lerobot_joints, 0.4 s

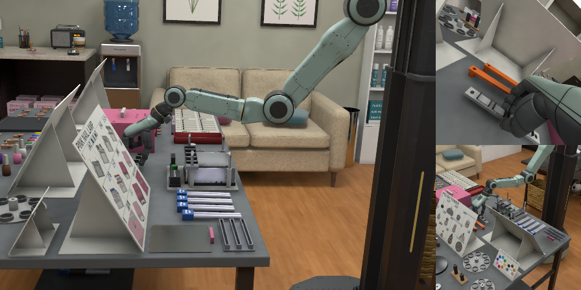R joints 11 31 69 3 -60 -5, 786 -105 30, 4 -1 -100, 99 -11 4, 17, tips 20 37 149, 31 73 150, 8 73 150, -13 50 70. Torso joints 613. Base. Camera 677 1608 577, -10 -96 -27, -100 9 4
{"j1.pos": 10.7, "j2.pos": 30.7, "j3.pos": 68.6, "j4.pos": 3.0, "j5.pos": -60.2, "j6.pos": -4.7, "grip.pos": 14, "thumb_x.pos": 19.6, "thumb_y.pos": 37.4, "thumb_z.pos": 148.6, "index_x.pos": 30.8, "index_y.pos": 72.8, "index_z.pos": 150.1, "middle_x.pos": 8.4, "middle_y.pos": 73.5, "middle_z.pos": 150.0, "ring_x.pos": -13.5, "ring_y.pos": 49.8, "ring_z.pos": 69.8, "t1.pos": 613.4, "forward.pos": 0.0, "left.pos": 0.0, "turn_left.pos": 0.0}

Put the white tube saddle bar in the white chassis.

{"j1.pos": 10.7, "j2.pos": 30.8, "j3.pos": 70.5, "j4.pos": 2.9, "j5.pos": -62.3, "j6.pos": -4.6, "grip.pos": 2, "thumb_x.pos": 20.6, "thumb_y.pos": 49.5, "thumb_z.pos": 145.1, "index_x.pos": 29.7, "index_y.pos": 66.1, "index_z.pos": 148.1, "middle_x.pos": 8.1, "middle_y.pos": 68.8, "middle_z.pos": 148.2, "ring_x.pos": -13.5, "ring_y.pos": 52.3, "ring_z.pos": 67.7, "t1.pos": 613.5, "forward.pos": 0.0, "left.pos": 0.0, "turn_left.pos": 0.0}
